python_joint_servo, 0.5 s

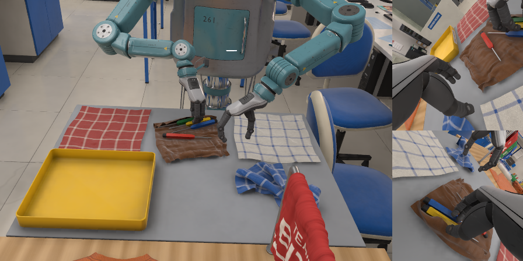R joints 54 33 -81 120 20 -74 59, 408 -45 32, 0 0 -100, 89 46 0, 21, tips 16 28 125, 21 65 126, 4 64 126. L joints 90 33 -105 83 95 -30 -25, 567 93 83, 15 0 -99, -37 93 -6, 61, tips 15 -9 124, 21 -85 125, 4 -85 125. Torso joints 309. Base. Camera 1446 62 685, -82 -8 -56, -13 99 5
right.servo_j([0.938, 0.569, -1.413, 2.087, 0.346, -1.283, 1.030])
right.gripper.move(0.021)
right.move_thumb(0.016, 0.028, 0.125)
right.move_index(0.021, 0.065, 0.126)
right.move_middle(0.004, 0.064, 0.126)
left.servo_j([1.566, 0.582, -1.833, 1.456, 1.661, -0.521, -0.443])
left.gripper.move(0.061)
left.move_thumb(0.015, -0.009, 0.124)
left.move_index(0.021, -0.085, 0.125)
left.move_middle(0.004, -0.085, 0.125)
torso.move(0.309)
base.move(0.000, 0.000, 0.000)

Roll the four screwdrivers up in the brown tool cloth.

right.servo_j([0.948, 0.570, -1.406, 2.097, 0.362, -1.294, 1.024])
right.gripper.move(0.027)
right.move_thumb(0.015, 0.026, 0.124)
right.move_index(0.021, 0.068, 0.126)
right.move_middle(0.004, 0.068, 0.126)
